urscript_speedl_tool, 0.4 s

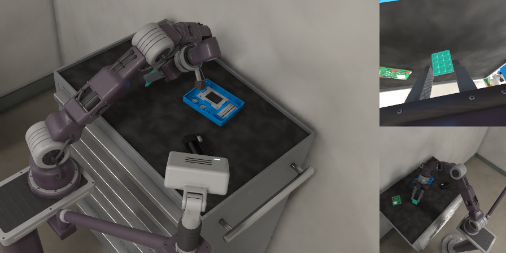R -23 1011 1097, -57 73 38, -55 0 -83, 39. Camera 1061, 6 75 66, 100 -9 0

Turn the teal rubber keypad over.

speedl(in_tool([0.046, 0.002, -0.027, 0.00, 0.68, 0.00]), a=5)
rq_move(168)
